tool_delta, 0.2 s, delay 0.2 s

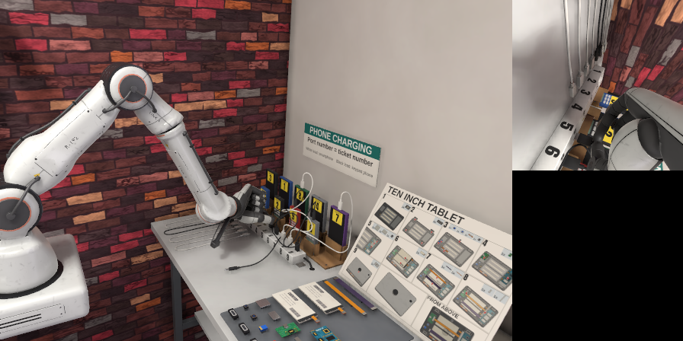R 71 589 1250, 88 38 27, -29 0 96, 0, tips 24 57 155, 28 76 157, 10 64 89, -15 61 80, -31 59 73. Base. Camera 662, 1 32 95, 100 -3 0

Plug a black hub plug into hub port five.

R511498501500500500500t505530480i505472479m500500500r500500499l501500500
